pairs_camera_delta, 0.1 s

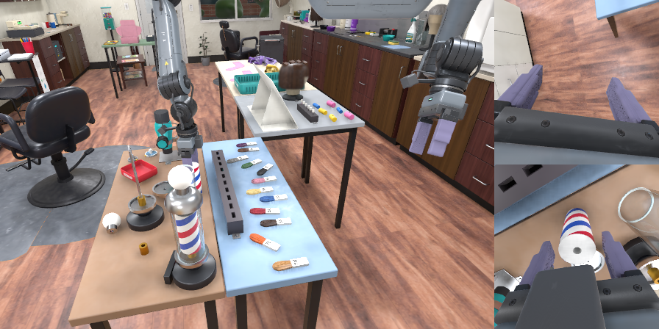R -193 7 1057, 2 87 50, -6 50 -86, 72. L 401 -35 684, -27 96 12, 15 -8 99, 94. Camera 641, -2 -87 -50

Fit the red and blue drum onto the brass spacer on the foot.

R: position x=+0 y=+0 z=+0 grip=-28 | L: position x=+0 y=+0 z=+0 rotation rx=+0.1 ry=+0.0 rz=+0.0
